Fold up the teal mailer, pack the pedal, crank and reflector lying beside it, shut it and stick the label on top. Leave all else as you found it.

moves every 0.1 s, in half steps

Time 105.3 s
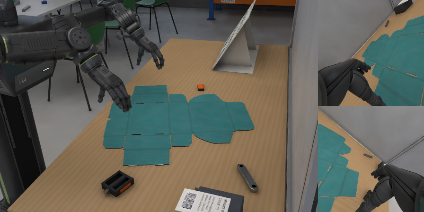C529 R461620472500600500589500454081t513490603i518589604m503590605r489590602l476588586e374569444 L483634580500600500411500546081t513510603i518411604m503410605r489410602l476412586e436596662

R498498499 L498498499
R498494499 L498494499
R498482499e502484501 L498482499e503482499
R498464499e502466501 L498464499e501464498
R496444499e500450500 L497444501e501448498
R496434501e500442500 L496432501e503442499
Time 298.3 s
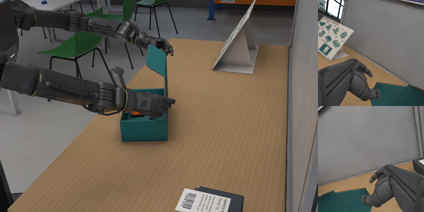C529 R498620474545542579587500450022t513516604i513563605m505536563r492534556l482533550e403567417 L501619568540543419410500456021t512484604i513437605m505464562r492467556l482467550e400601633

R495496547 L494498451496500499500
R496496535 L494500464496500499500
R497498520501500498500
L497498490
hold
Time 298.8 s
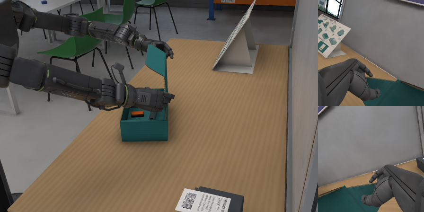C529 R498620481546541579586500450022t513516604i513563605m505536563r492534556l482533550e405566420 L501620560540541418410499456021t512484604i513437605m505464562r492467556l482467550e401605630

hold
hold
Rt500503500i500498500 Lt500497500i500503500
Rt500505500i500496500 Lt500495500i500505500
Rt500505500i500496500 Lt500495500i500505500
Rt500504500i500496500 Lt500496500i500505500
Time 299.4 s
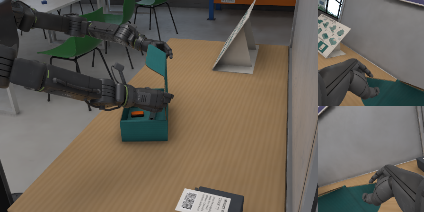C529 R498620481546541579586500450015t513520604i513560605m505536563r492534556l482533550e405566420 L501619560540541418410500456014t512479604i513442606m505464562r492467556l482467550e401605630

Rt500504500i500496500 Lt500496500i500506500
Ri500496500 Lt500496500i500506500
Rt500503500i500496500 Lt500496500i500506500
Rt500503500i500496500 Lt500496500i500506500
Rt500503500i500496500 Lt500496500i501506500
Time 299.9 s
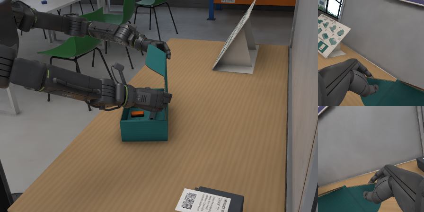C529 R498620481546541579586500450008t513525604i513554605m505536563r492534556l482533550e405566420 L501619560540541418410500456004t513474604i513450606m505464562r492467556l482467550e401605630

Rt500504500i500495500 Lt500496500i501506500
Rt500504500i500495500 Lt500496500i501506499
Rt500504500i500495500 Lt500495500i500505499
Rt499504500i500495500 Lt500498500i500502500
Rt500504500i501495500 Lt501489496i502511496m500500499r500500499
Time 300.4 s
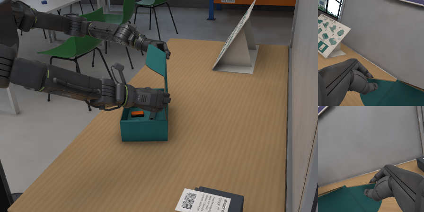C529 R498620481546541579586500450000t513530604i513547606m505536563r492534556l482533550e405566420 L501619560540541418410499456000t512470605i514455606m505464562r492467556l482467550e401605630

Rt500504500i501495499 Lt503479491i505522489m500500497r500500497l501500498
Rt501505499i501494498 Lt504472485i506528483
Rt502516494i503484493m500500498r500500498l500500498 Lt504472485i505524485m500500497r500500497
Rt503526487i505476487m500500497 Li505525485m500500497l500500498
Rt504528485i506475485r500500497l501500498 Lr500500498
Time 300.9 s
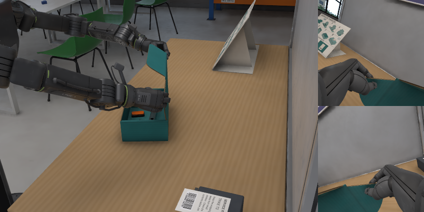C529 R498620481546541579586500450000t513533604i514543605m505536561r492534554l482533549e405566420 L501620560540541418410499456000t512468604i514458605m505463558r492467552l482467547e401605630

Rt504528485i506474485m500500497l501501498 Lm500500497r500500498l500500498
Rt504527486r500500498 L497498501
Rm500500497r500500498l500500498 Lt504474487m500500498r500500498l500499498
Rr500500498l500500498 Lm500500498r500500498
hold
Rm500500497r500500498l500500498
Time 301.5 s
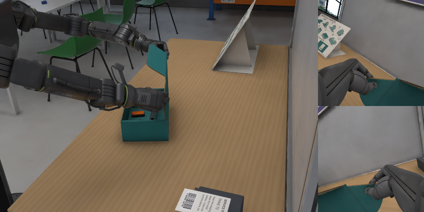C529 R498620481546541579587500450000t513533604i514543605m505536556r492534550l482534545e405566420 L501620560540541418410499456000t512468604i515458605m505463554r492467549l482466544e401605630

R496498499503502499500 L496498501501498498500m500499499r500499499l500499499
R494500500512510491500 L492500499497486497500
R489502500521518484500m500501498r500501498l500501499 L486500497495474496500e489546483
R487504502527524478500 L482502496491462495500e486562476
R485504501530528475500 L481500495490456492500t505473486r499499499l500500499e486568467
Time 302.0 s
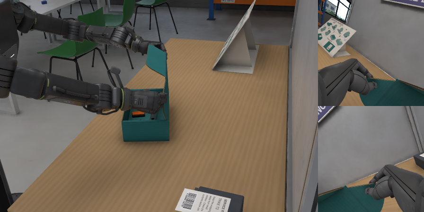C529 R497620481555529578582499442000t512533604i514543605m505537553r492534548l482534543e405571419 L499620560551538423416500445000t512468604i515458605m505462553r492466548l482465543e400610629

R487506502533530474500 L481500495489454490500e487570459
R486506503533530474500 L481500493489454490500e492568452
R485506505528536476500t506527485r500501499l500501499 L481500493491452490500e494564447
R480504508523540479500 L479500492491452490500e498560442
R478502509515546482500e521558531 L477500492493452489500
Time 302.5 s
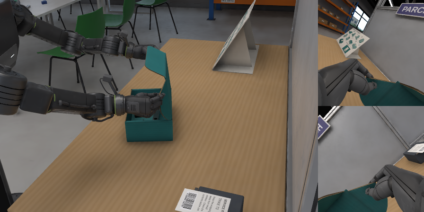C529 R495620482572507569569500428000t511533604i514542605m505538553r492535547l482535543e407582421 L497620559572531437434500425000t512468604i515458605m505462553r491465547l482465543e398622621

R477502511512548485500e521566535 L474498489495452492500e500560425
R477502517509550486500t507528486i505476486r499501500e515582540 L474498484496454492500e500562413
R474502525508548490500e496630541 L473498480498458495500e496562407
R474500529507546494500e462690550 L474498478499468497500e490554416
R474498525504544495500e434722570 L475498476e487544429
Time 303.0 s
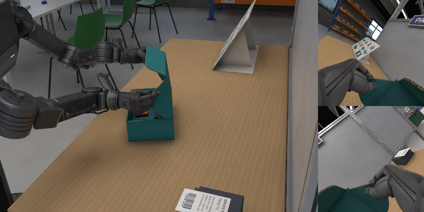C529 R491620486591497541541500409000t512535603i514544605m505538553r491536547l482535542e408601427 L493620557588526461460500409000t512467603i515458605m505462553r491465547l482465543e397633606

R474500512500536500500e425700577 L476500472e485536443
R472502511497520508500t507525487i506474485e435640561 L478500466500502500500e480532450
R475500521493502512500e453582540 L478502460500508500500e479530454
R481498536493490519500e474548531 L479502458500510500500e475530452
R484496545492488523500e486532531 L476504459501510503500e473530452
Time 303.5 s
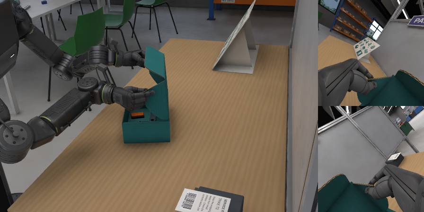C529 R487620489594506533533500405000t513534604i514543605m505538553r491536547l481535542e396628437 L489620551588527461459500409000t513467603i514458605m505462553r491465547l482465543e393640596

R481498546490488528500e494528534 L472508466503508503500e466532453
R474502542486490531500e488534538 L465516472502506505500e459532455
R465510536486492533500e471552555 L461524479502506505500e455532465
R459518530489494530500e453566566 L455530484502504505500
R453528523492494521500e439568561 L454536487t503475487i506529483r500499500
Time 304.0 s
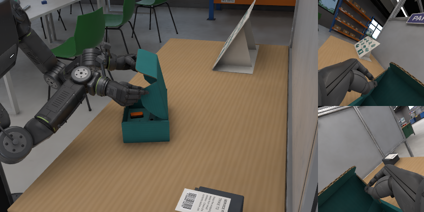C529 R481623495590528534535500406000t515535603i513547606m505538553r491536547l481535542e392636446 L482624548587530460458500409000t514465603i514455606m505462553r491465547l482465543e386646588

R453536517t502523487i507470483e433560548 L457540491t503478489
R454542515e429550536 L460544492
R457544514e431544530 L462548493
R462548512e430538528 L468550495e450516503
R464552510e430534528 L472554496e446518495
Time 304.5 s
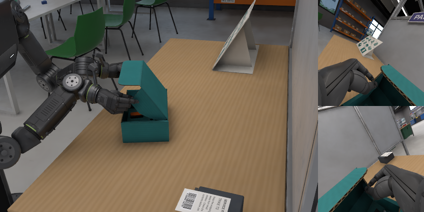C529 R473632495589531534535500406000t516535603i513547606m505538553r491536547l481535542e379646453 L474632548587530460458500409000t514467604i514456606m505462553r491464547l482465542e377650590

R470554506e430530528 L475554499t503475488e445516493
R473556503t501523488e435524521 L478556503
R478556496 L483556506
R482550496 L487548506
R488532498 L492534504t503474486
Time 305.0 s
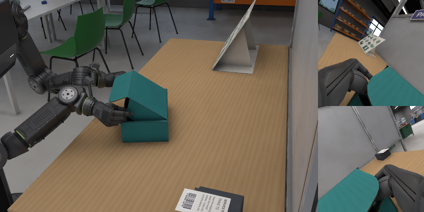C529 R469642494589531534536500407000t516534603i514545606m505538553r491536547l481535542e367651456 L470642549586530460458500409000t513468604i514457605m505462553r491464547l482465542e367652590

R493516502
Rt500524488i506471483
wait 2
L498500499
Rt500515494i503483493 Lt502484494i503515493
Rt500502500i500498500 Lt500498500i500502500
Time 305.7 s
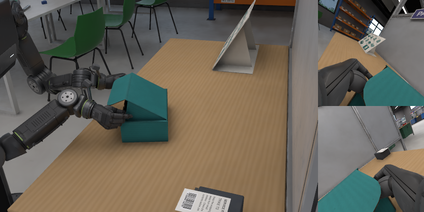C529 R468644494589531534536500407000t515533604i514545606m505538553r491536547l481535542e365651455 L470643549586531460457500410000t513469604i514457605m505462553r491464547l482465542e366652590

Rt500499500i500501500 Lt500501500i500499500
Rt500499499i500501499 Lt500501500i500499500
Rt500498499i500501499 Lt500501499i500498499
Rt500498499i500504499 L498500499500502500500t500502499i500497499
R499498502t499492500i499511498m500499503r500500501l500499501 Lt500507499i498485500m500501503r500501502l500500501
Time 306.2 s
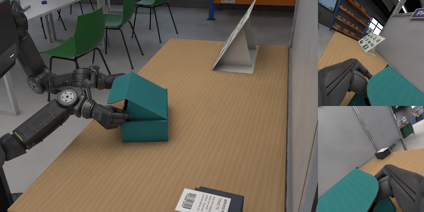C529 R468643494588531535537500407001t515530603i513548606m505537553r491536547l481535542e365651455 L470643549586531459457500410002t513473604i514455606m505462553r491464547l482465543e366652591

Rt498490501i499515497r500498505l501498504 Lt500510500i499482497m500501506r500502505l501502504
Rt498493501i499513497m500499506r500499504l500499503 Lt500506500i499486498m500500504r500500504l500501503
Ri500505500m500500504r501497505l501499505 Lt500502501i500496500m500500502r500500503l500501505
Ri500498502m500500505r501498505 L500498500i500502502m500500504
Rm500500504r500499505l501499503 Lr500500502l501501503
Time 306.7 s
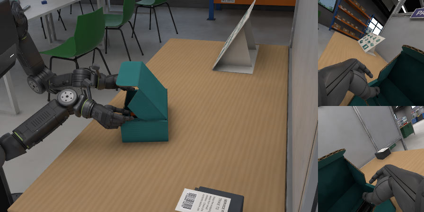C529 R468643494588531535537500407014t513521605i513560605m505536560r492532553l482533548e365651455 L470643549585531458456500410015t513480605i513441605m505464560r492465552l482467548e366652591

R496500499r500500504 L497498501m500500502
R491498497r500501504l500500501 L490496505m500500501r500500502
R483494494r500502504l500500501 L482492508m500500501l500500501
R474490490 L474490512
R469488485r499500500 L470488519r500501501
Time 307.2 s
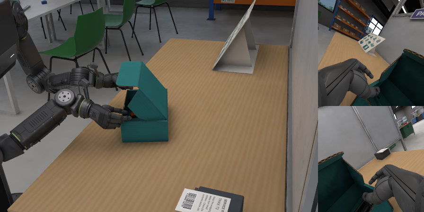C529 R465643494588531535537500407014t513521605i513558606m505536562r492534559l482533550e364651454 L468643550585531458456500410014t513480605i513442606m505464562r492466554l482467550e365652592

R471490474r500500498 L473490528
R479492458 L482492543
R488496440r500500498 L493496559e487488553
R495498437 L499498561
R498500454 L501498545
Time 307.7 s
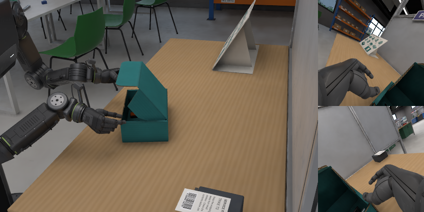C529 R463642484588531536537500407014t513521605i513558606m505536562r492534556l482533550e359649447 L465642559585531458456500410014t513480605i513442606m505464562r492466555l482467550e361651599

hold
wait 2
R498498499 L499498502
hold
hold
R513496498481482495500t500505500i500494500 L493480491513510500500t500504500i500495500
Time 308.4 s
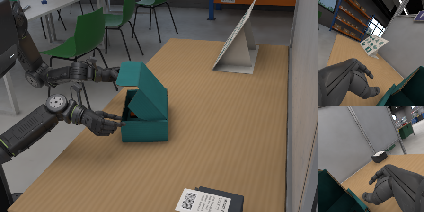C529 R462642482588531536537500407013t513521605i513558606m505536562r492534556l482533550e358649444 L465641561585531458456500410014t513480605i513442606m505464562r492466555l482467550e360650602

R529494496461466490500 L489460483523520502500t500510500i500490500
R543492494443450486500t499505500i500494500 L485444477533530503500t500512500i500488500
R548492492435444485500t500505500i501494500 L484438475537534503500e540468559
R548492492433442484500t500505500i501494500 L482436474537536503500e546464561
R547490494433440484500t500505500i501494500 L482434472537536503500e552460557
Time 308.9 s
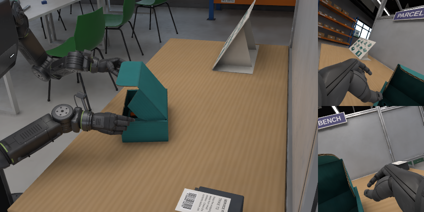C529 R471641482578539550562464431000t513529605i514548606m505536562r492534556l482533550e364640430 L463631557576543451440517422033t513492605i513429606m505464562r492466555l482467550e366646610

R547490494433440484500t500505500i501494500 L482434472537536503500e555458552
R549490494432440483500t500505500i501494499 L482434472540536502500
R549490494432440483500t500505500i500496499 L483436470540536502500
R549490499432440483500t500505498i500494498r500500499 L484436469540536502500
R549488501433440484500t501514494i502485494m500500498r500500498l500500498 L486436467539536504500
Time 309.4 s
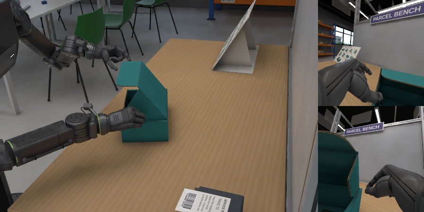C529 R480640482561556556574436482000t512534605i514543605m505536562r492534556l482533550e375626418 L459619551563558448423534446033t513492605i513429606m505464562r492466555l482467550e377638618

R548488503433440484500t500506498i501492498m500500497r500500497l501500498 L489438466537536503500
R547488505433440486500t501504499i501495498l501500498 L492440463537538503500
R548488509431440485500m500500497r500500498l500500498 L494444457537538503500
R548488515431440485500t501503499i500501500r500501498l500501499e589422513 L498448452539536504500e586442493
R550488520432440483500m500500501r500501500l500501500 L505454446537536503500e587442483
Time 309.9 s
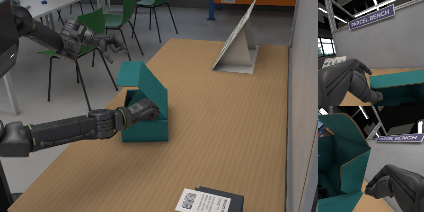C529 R490638484547573549562433541000t512532605i515541605m505536558r492534552l482533547e391610416 L458609543549572451413542476033t513492605i513429606m505464562r492466555l482467550e392628620

R548488531431442485500m500500503r500500502l500500502 L514458439537534503500e591434478
R549490541431442485500t500504499 L518464432535534502500e591424474
R548488560432442483500 L527472427533532503500e587414472
R550488578432442483500m500500501 L532482424531530503500e581410470
R549488599432442483500 L539492423526526503500e574410465
